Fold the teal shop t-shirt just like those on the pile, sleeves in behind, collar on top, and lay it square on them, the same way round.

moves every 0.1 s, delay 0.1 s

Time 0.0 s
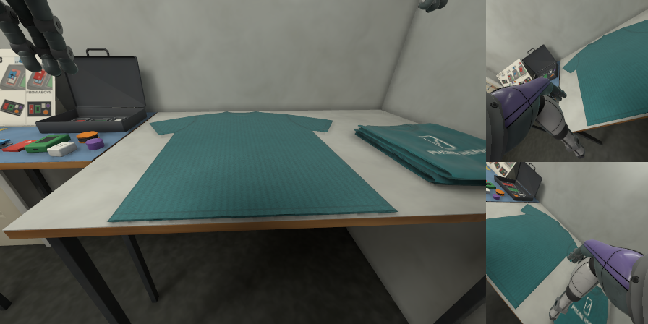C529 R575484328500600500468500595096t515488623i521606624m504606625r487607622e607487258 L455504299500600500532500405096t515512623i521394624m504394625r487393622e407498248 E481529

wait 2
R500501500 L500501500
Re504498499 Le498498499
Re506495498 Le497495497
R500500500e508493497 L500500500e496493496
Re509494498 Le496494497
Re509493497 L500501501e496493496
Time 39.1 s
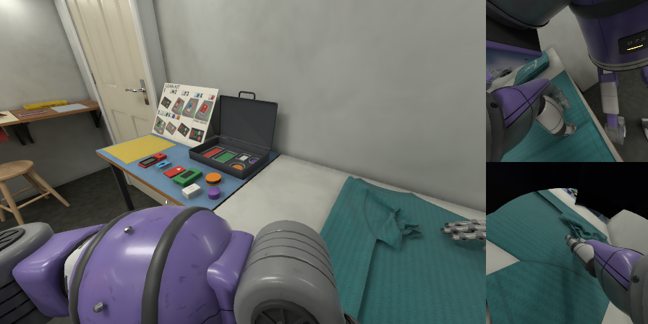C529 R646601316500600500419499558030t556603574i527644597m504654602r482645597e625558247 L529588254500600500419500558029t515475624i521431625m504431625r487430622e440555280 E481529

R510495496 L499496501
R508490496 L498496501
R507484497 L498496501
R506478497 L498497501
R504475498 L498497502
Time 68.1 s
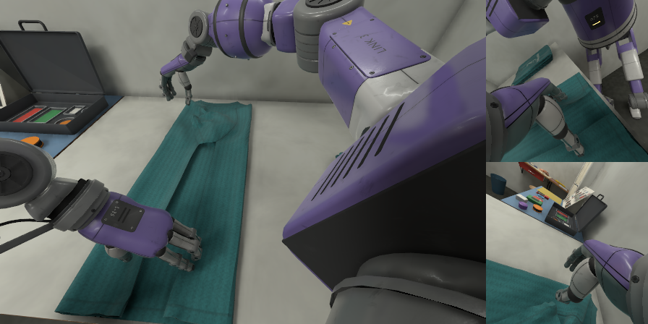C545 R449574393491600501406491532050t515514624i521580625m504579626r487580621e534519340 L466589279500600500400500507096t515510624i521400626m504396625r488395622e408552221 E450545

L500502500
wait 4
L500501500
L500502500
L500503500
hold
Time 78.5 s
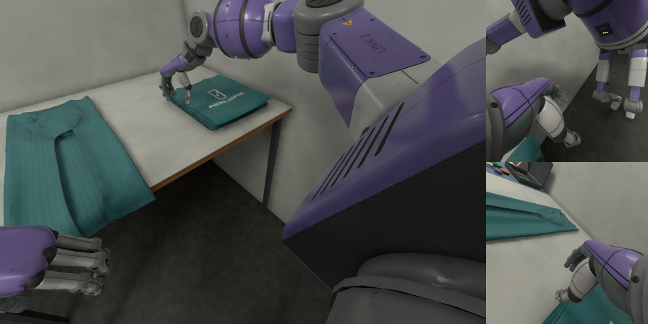C545 R450574393491600501406491532050t515514624i521580625m504579626r487580621e534519340 L444574264499600500404499473070t515496625i521410625m504410625r488410622e400544194 E450545

B488521474
B489517478
B491514482
B493511487
B496508491
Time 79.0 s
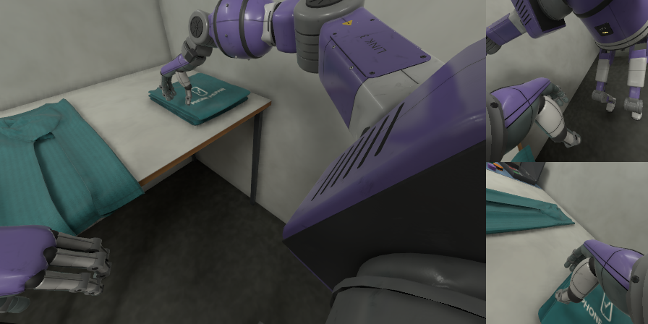C545 R450574393491600501406491532050t515514624i521580625m504579626r487580621e534519340 L444574264499600500404499473070t515496625i521410625m504410625r488410622e400544194 E450545

B498504494
hold
hold
hold
hold
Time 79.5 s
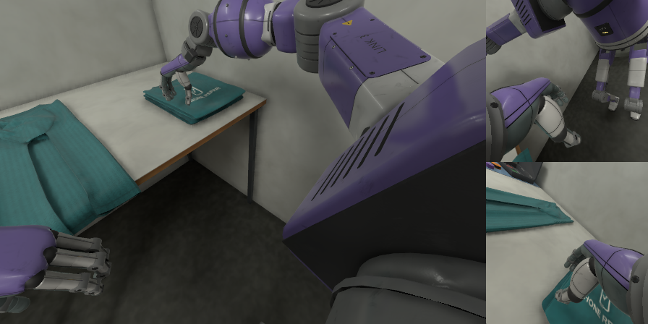C545 R450574393491600501406491532050t515514624i521580625m504579626r487580621e534519340 L444574264499600500404499473070t515496625i521410625m504410625r488410622e400544193 E450545

E501500
E515499
E543496
E578492
E609489
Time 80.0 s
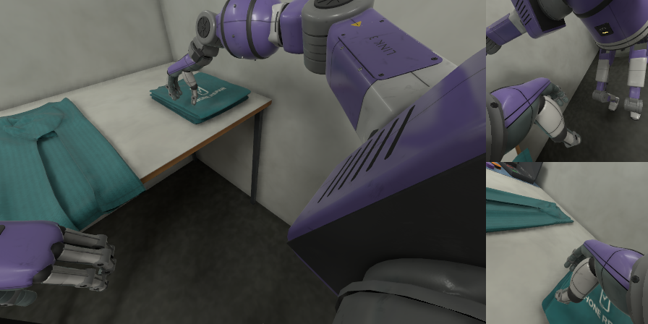C545 R454574394491600501407491535050t515514624i521580625m504579626r487580621e536519339 L445574266499600500403499475070t515496625i521410625m504410625r488410622e399544196 E452545

E629487
E635487
E622488
E593491
E556494
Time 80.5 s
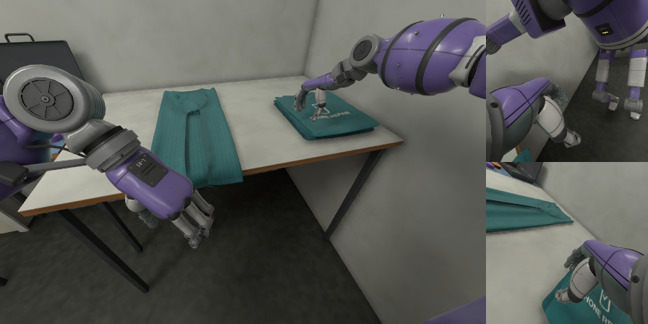C541 R562575390494600506447491584050t515514624i521580625m504579626r487580621e595521296 L477575293499600500408499539070t515496625i521410625m504410625r488410622e399545265 E489541

hold
hold
hold
hold
hold
hold
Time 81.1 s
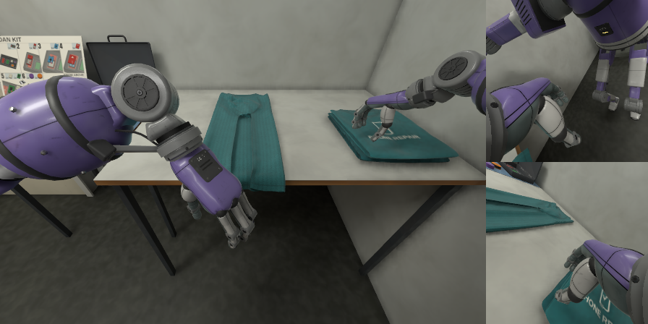C540 R592575375495600507464491593050t515514624i521580625m504579626r487580621e606521277 L490576296499600500417499556070t515496625i521410625m504410625r488410622e407546284 E500540

R499500496501500500500t500497500i500503500m500503500r500503500 L498500501500498499500
R497499492t500491500i500508500m500509500r500509500 L496500502500496499500
R495498487502500501500t500490500i500509500m500509500r500510500 L493501503500495498500
R493498484503499502500t500493500 L492501504500494498500
R492498480504499502500 L490501506500492497500
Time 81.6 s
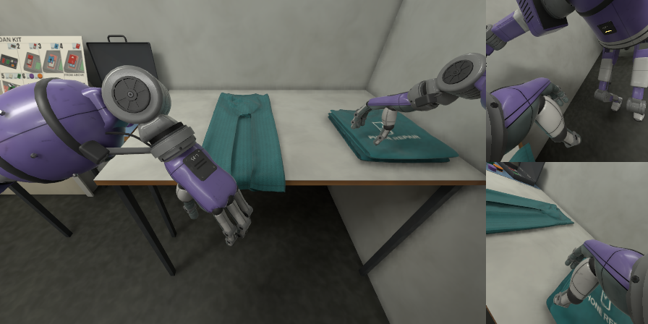C540 R590575371494599509464489593067t515506625i521588625m504588626r487589621e609520273 L488576297502600500414501551070t515496625i521410625m504410625r488410622e405546282 E500540

R490498477504499501500m500501500 L489501506500490497500
R488498473505499502500 L486502507500488496500
R487498469506499502500 L485502508500487496500
R486498466506499503500 L484503509500485495500
R485498465506499503500 L483503509500484495500
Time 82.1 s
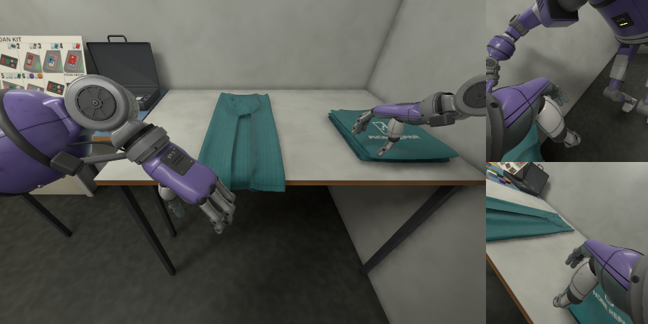C540 R585574358491598519463479591070t515504625i521589625m504589625r487590621e618518259 L481577301508600501406507533070t515496625i521410625m504411625r488410622e397547274 E500540

R484499465506499503500 L482504509500483494500
R483499466507498503500 L483503509500483494500
R483500468507498503500 L484504509500483494500
R484500470507498503500 L485504509500483494500
R484501473507499503500 L486505509500483494500
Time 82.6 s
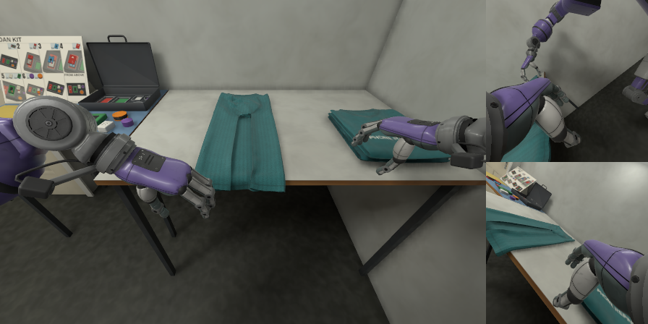C540 R576573341485594531462466586070t515504625i521589625m504589625r487590621e626525241 L473579306518598505402517503070t515496625i521410625m504411625r488410622e387548261 E500540

R483501477507499503500 L487505509500483495500
R483501481507499503500 L489505508500483495500
R484501484507498503500 L490505508500483494500e490492479
R483501487508498503500 L491505507500483494500
R483501491508499504500 L492505507500483494500
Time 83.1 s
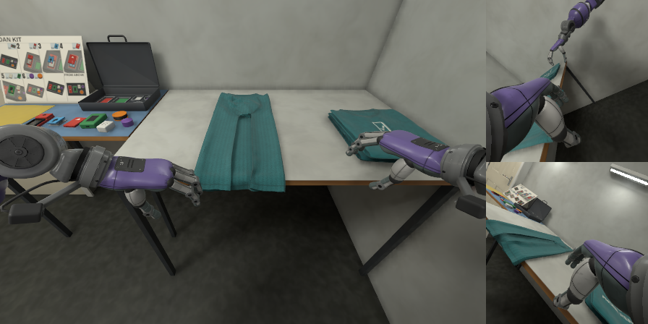C540 R568573330480588543463453580070t515504625i521589625m504589625r487590621e628536229 L467581310525596511408527473070t515496625i521410625m504411625r488410622e381546249 E500540

R483503493508500505500 L494506507500483494500
R483503494509500506500 L495505507501483493500
R483505494510500506500 L497506506505487491500
R484506494510500506500 L497506505508490489500
R485507495510500506500e499509501 L497507505510491488500
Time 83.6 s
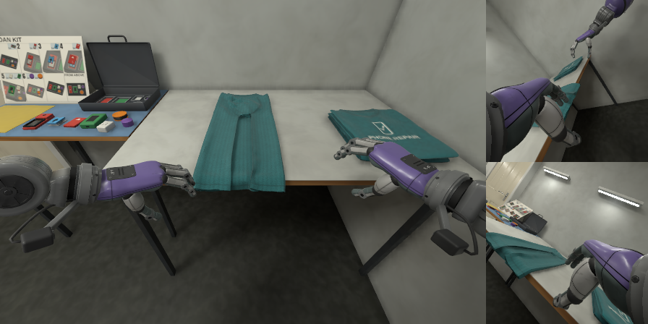C540 R558574327472578556468437571070t515504625i521589625m504589625r487590621e628540227 L465584314534591523423540451070t515496625i521410625m504411625r488410622e378543241 E500540

R485507495509499506500e497520500 L497507505511492489500
R487506496507499505500e496527496 L498506503509494491500
R491506497505500504500 L499504502506496494500
R494505498504500503500 L500503502504497495500
R495505498504500502500 L501503502504497495500e501513495
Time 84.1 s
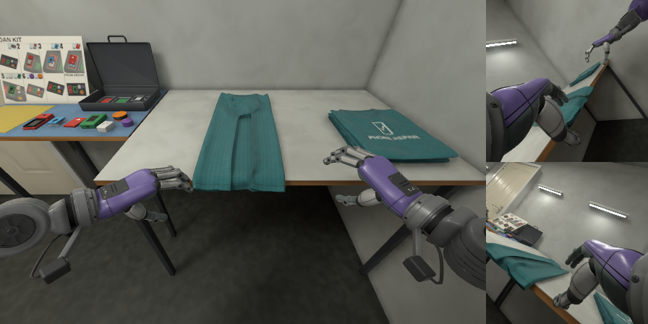C540 R552577325465567566474426562070t515504625i521589625m504589625r487590621e627551226 L464586317544581540436559450070t515496625i521410625m504411625r488410622e377544235 E500540

R494505499504500502500 L499504502504497495500e502520491
R493506498504500503500 L500505502504497495500e504528489
R492506498505500503500 L500505503506496494500e507536484
R492508498505500503500 L499505503506495493500e510542480
R490509498506500504500 L498506503507494492500e517552474
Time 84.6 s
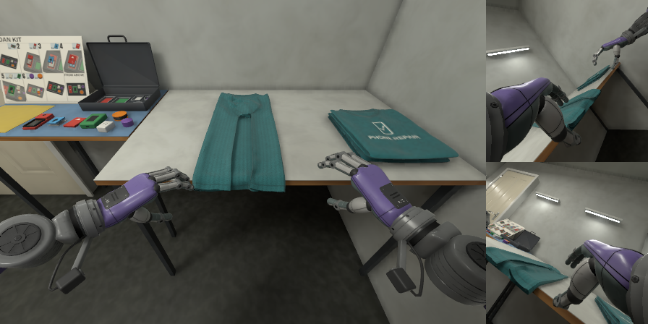C540 R548580325463560571477420556070t515504625i521589625m504589625r487590621e622565222 L464588319549572549446569452070t515496625i521410625m504411625r488410622e379555231 E500540

R489511498508500505500 L498508504509493491500e530566468
R487513498509500506500 L498510504510491489500
R486516498510500507500 L499511504510490488500
R487517498510500506500 L501511504511491488500
R488518499509500506500 L502511504511492488500
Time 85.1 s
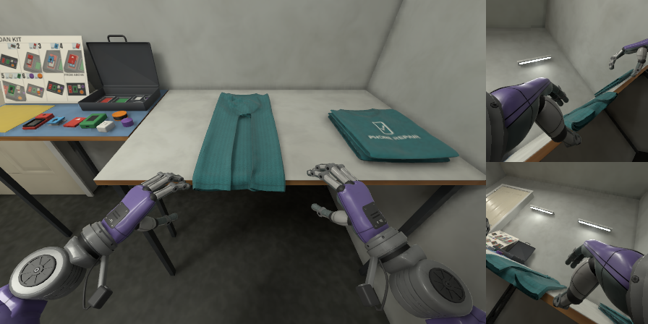C540 R542584324458546578485412544070t515504625i521589625m504589625r487590621e602591212 L464591321552556565464583457070t515496625i521410625m504411625r488410622e397588214 E500540

R488518500509500506500 L503511504510492488500
R488517501508500506500 L504509503509492489500
R489515501507500505500 L504508503508492490500
R492513502506500505500e464507503 L503508503507493492500e546511498
R493511502506500504500e475504504 L503507502506495493500e536507501
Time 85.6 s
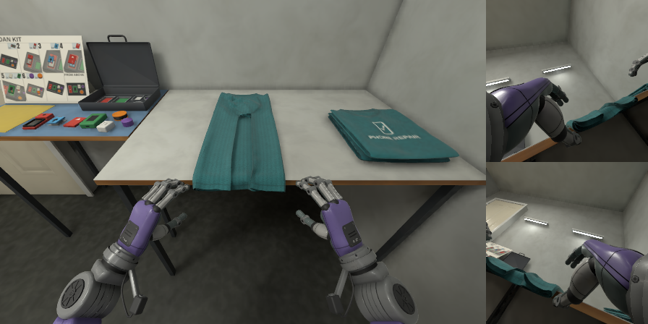C540 R536593324454528584494404529070t515504625i521589625m504589625r487590621e564609205 L465595323550531581489595471070t515496625i521410625m504411625r488410622e435608206 E500540

R494510501505500503500e482503504 L503506502506496494500e530504502
R495508501504500503500e487502504 L503505502505497495500
R496506501503500502500e493501504 L502503501503497496500
R497504501502500501500e496501503 L502502501502498497500
R499503500501500501500e499500502 L501502500
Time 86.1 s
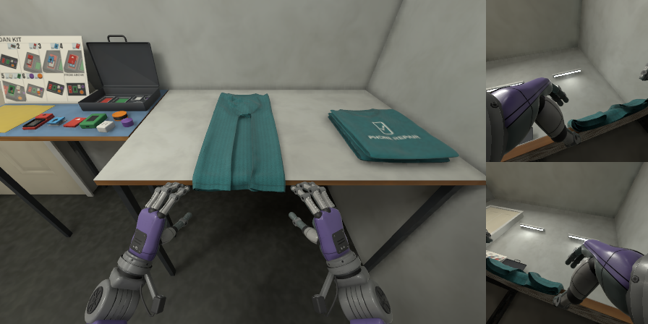C540 R533597325453519586499402521070t515504625i521589625m504589625r487590621e555611207 L466597324546519586499598479070t515496625i521410625m504411625r488410622e450611207 E500540

R500501500e500500501
L500500500
hold
R499500501t500495500i500505500m500505500r500505500 Lt500505500i500495500m500495500r500495500
R498501502501500500500t500493500i500508500m500508500r500507500 L502501502501500500500t500508500i500493500m500493500r500493500
R496502504502500500500e501501506 L503502504503500500500
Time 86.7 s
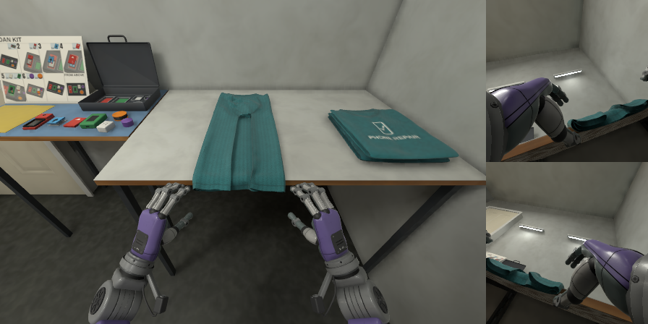C540 R533598325453518586500402521072t515503625i521590625m504590626r487591621e554611207 L466598324546518587500598479072t515497625i521409625m504410625r488409622e452611207 E500540

R495503506504500500500e501502509 L505502507504500500500
R494503508505500499500 L506502509505500500500e504502512
R493502510505500499500 L506503510505500500500m500499500e502502513
R492502511505499500500e496502516 L506503511505500500500e502502515
R493502512506499500500e499502518 L506502512505500500500e502502516
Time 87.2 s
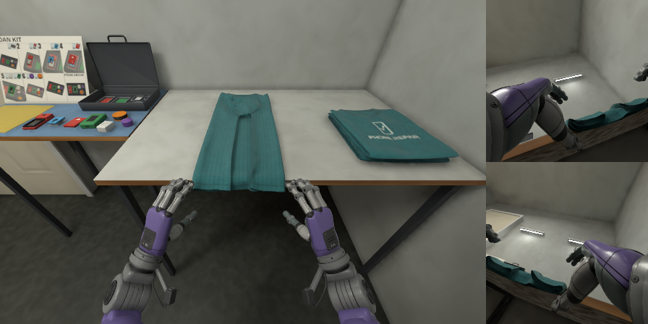C540 R531599328453513587499401515085t515497624i521597625m504597626r487597621e553612212 L468598327546513588500599486085t515504625i521404625m504404625r488403622e454612212 E500540

R495502513505500500500e500501518 L506501512505500500500e501501517
R495501513504500500500e500501517 L506501513504500500500e499501516
R495500514503500500500e503501516 L505500514503500500500e499501516
R496500515e507500516 L504499514e499500515
R496499515e509499515 L504499515e500500515
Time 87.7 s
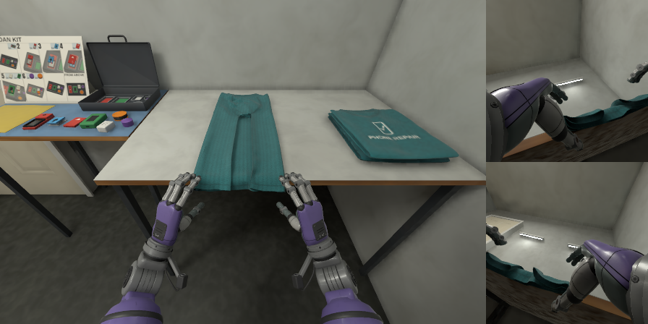C540 R527599335452505588500400505085t515497624i521597625m504597625r487597621e553612221 L472599335546505589500600494085t515504625i521404625m504403625r488403622e455612221 E500540

R496499515e509499514 L503500515
R496498513e509499513 L503499514
R497499511e507499511 L502499511
R499499507e505499507 L501499507
hold
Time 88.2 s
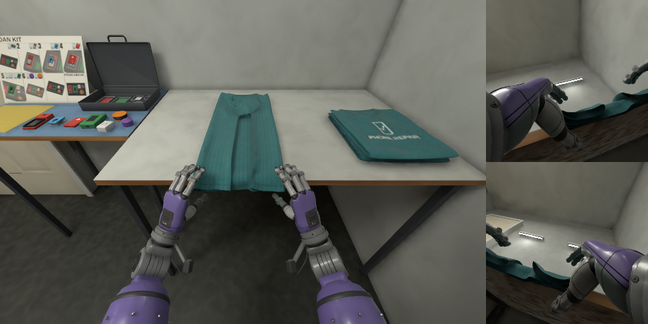C540 R525598342452505588500400505085t515497624i521597625m504597625r487597621e557612228 L473599342546505589500600495085t515504625i521404625m504403625r488403622e455612228 E500540

hold
hold
Rt500504500i500496500m500496500r500495500 Lt500496500i500504500m500505500r500504500
Ri500495500m500495500r500494500 Li500505500
Rt500504500i500495500r500494500 Lt500496500i500505500m500505500r500504500
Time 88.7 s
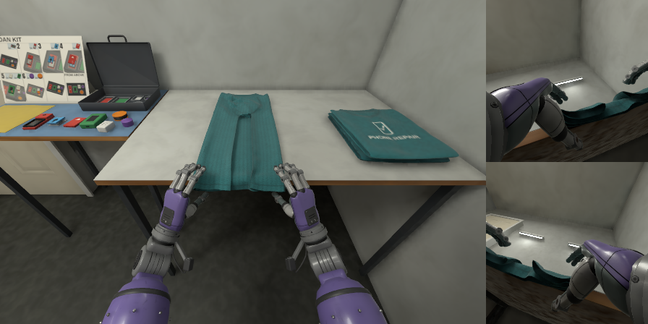C540 R525598343452505588500400505083t515498625i521596625m504596625r487596621e557612229 L473598343546505589500600495083t515503625i521405625m504404625r488404622e455612229 E500540

Rt500504500i500495500m500495500r500494500 Lt500496500i500505500m500505500r500504500
Rt500504500i500495500m500495500r500494500 Lt500496500i500505500m500505500r500504500
Rt500504500i500495500m500495500r500494500 Lt500496500i500505500m500505500r500504500
Rt500504500i500495500m500495500r500494500 Lt500496500i500505500m500505500r499504500
Rt500504500i500495500m500495500r500495500 Lt500496500i500505500m500505500r499504500
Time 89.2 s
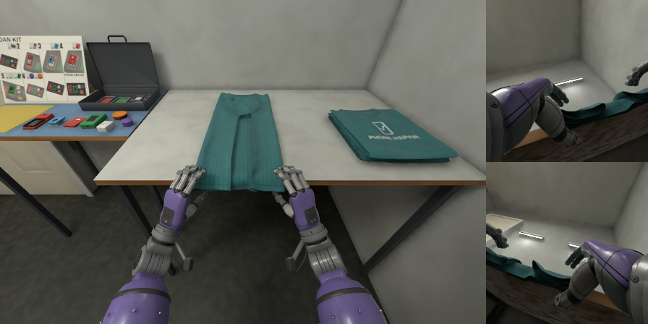C540 R525598343452505588500400505067t515505625i521587625m504587626r487585621e557612229 L473598343546505589500600495067t515496625i521414625m504413625r488411622e455612228 E500540

Rt500504500i500495500m500495500r500495500 Lt500496500i500505500m500505500r500505500
Rt500504500i500495500m500495500r500495500 Lt500496500i500505500m500505500r500505500
Rt500504500i500495500m500495500r500495500 Lt500496500i500505500m500505500r500505500
Rt500504500i500495500m500495500r500495500 Lt500496500i500505500m500505500r500505500
Rt500504500i500495500m500495500r500495500 Lt500496500i500505500m500505500r500505500
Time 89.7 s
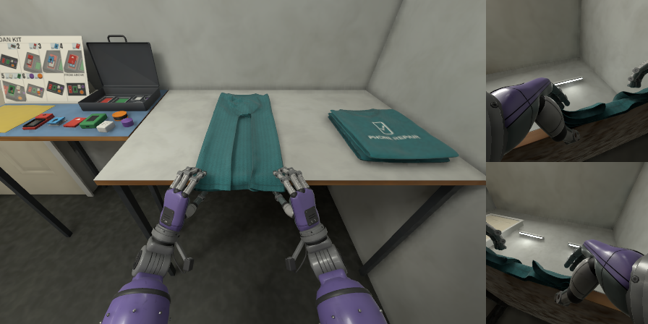C540 R525598343452505588500400505053t515511625i521579625m504579626r487577621e557612229 L473598343546505589500600495053t515490625i521422625m504421625r487419622e455612228 E500540

Rt500504500i500495500m500495500r500495500 Lt500496500i500505500m500505500r500505500
Rt500505500i500495500m500495500r500495500 Lt500496500i500505500m500505500r500505500
Rt500505500i500495500m500495500r500496500 Lt500496500i500505500m500505500r500505500
Rt500505500i500495500m500495500r500496500 Lt500495500i500505500m500505500r500506500
Rt500505500i500495500m500494500r500496500 Lt500495500i500505500m500505500r500506500
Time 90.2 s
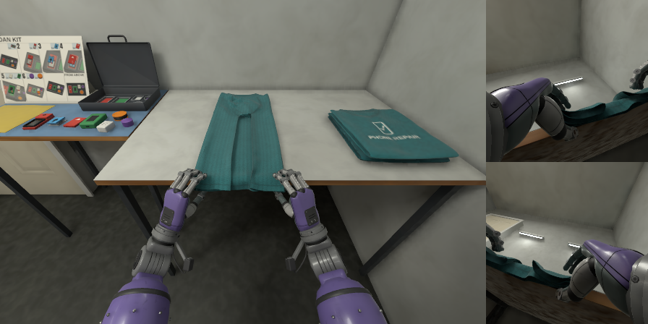C540 R525598343452505588500400505039t515518625i521571625m504572626r487569621e557612229 L473598343546505589500600495039t515484625i521430625m504429625r487427622e455612228 E500540

Rt500505500i500495500m500494500r500496500 Lt500495500i500505500m500505500r500506500
Rt500505500i500495500m500494500r500496500 Lt500495500i500505500m500505500r500506500
Rt500505500i500495500m500494500r500496500 Lt500495500i500505500m500505500r500506500
Rt500506500i500495500m500494500r500496500 Lt500494500i500505500m500505500r500506500
Rt500506500i500494500m500494500r500496500 Lt500494500i500505500m500505500r500506500
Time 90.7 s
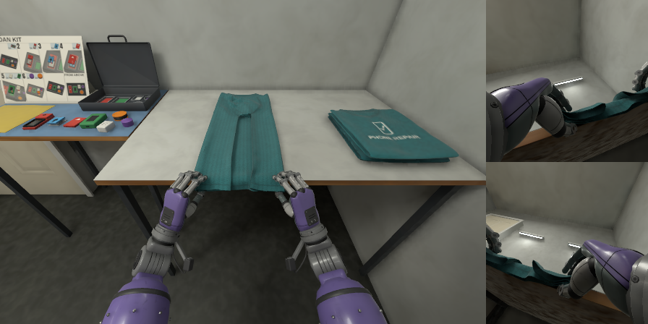C540 R525598343452505588500400505023t515525625i521563626m504562626r487563621e557612229 L473598343546505589500600495024t515476625i521437626m504437625r487436622e455612228 E500540

Rt500506500i500494500m500494500r500496500 Lt500494500i500506500m500505500r500506500
Rt500501500i500494500m500494500r500496500 Lt500494500i500506500m500505500r500506499
Ri500494499m500494499r500496500 Lt500499500i500506500m500505500r500506499
Ri500494500m500493499r500495500 Li500506499m500506499r500506500
Rt500501499i500494500m500492499r500495500 Li500507499m500506499r500505500
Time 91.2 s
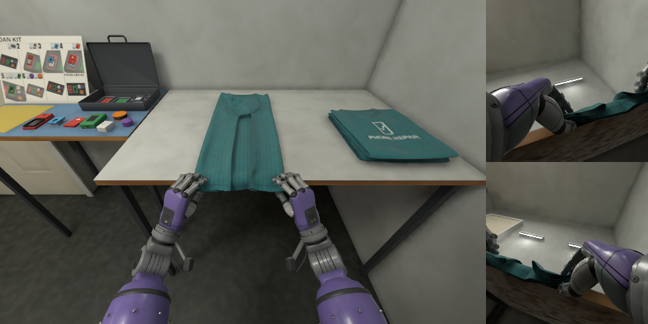C540 R525598343452505588500400505014t515526625i521555626m504556627r487557621e557612229 L473598343546505589500600495014t515473625i521445626m504443626r487444622e455612228 E500540

Ri500494499m500495499r500495500 Li500507499m500506499r500506499
Rt500509498m500496497r500493500 Lt500498499m500506499r501507499
Rt502522495i499490496m500493496r500493500 Li500505498m500507499r501507499
Rt503533489i499486493m501489494r501493498 Lt500490498m500503498r501503499
Rt504539486i498485492m501488494r502492496 Lt501482496i499507497m500504497r501505498
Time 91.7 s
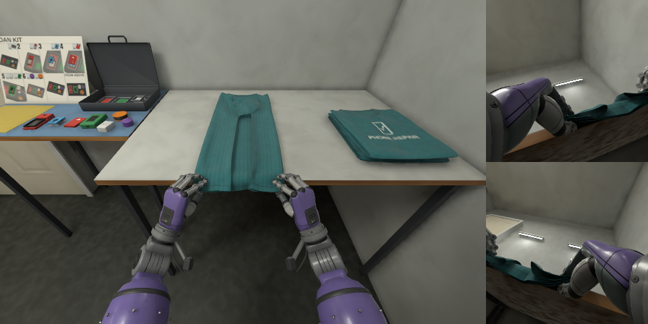C540 R525598343452504588499400505010t514525625i520546624m504554626r486553624e557612230 L473597343546504589500600496009t515474625i521452625m504447627r487448623e455612229 E500540

R500503502t504539485i500488494m501488494r502491496 Lt501484496i499506498m500504497
Lt501486497m500505498
Rt504532486i498483492m500489495r501495498 Lt501485496i499507497m501506498
Rt504532486r502494498 Lt501485495i499510496m501506497
Ri498482491 L501503502t501485495i498512495m501507497r501505498
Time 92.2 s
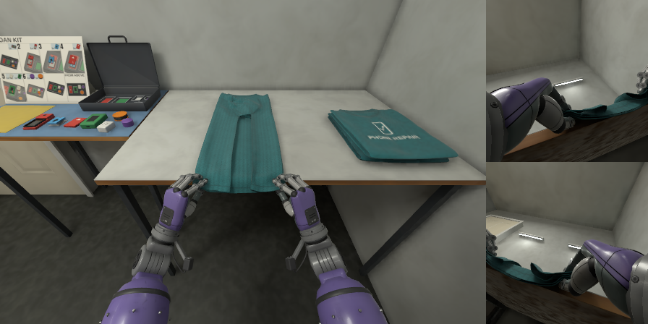C540 R525597343452504588500400504002t515532624i521547625m506551625r487549622e557612230 L473597343546504589500600496002t516465624i522450625m504447626r487449623e455612229 E500540

R500504502t504534486m499488495 Lt501484495
Ri497482491 Lt501482494i498513495m500508497
L500503501t502481493i499514494
Rt504535485m503488494 Lt502480493i498515494m500508496r501505498
R500504502 Lt501478492m501509496
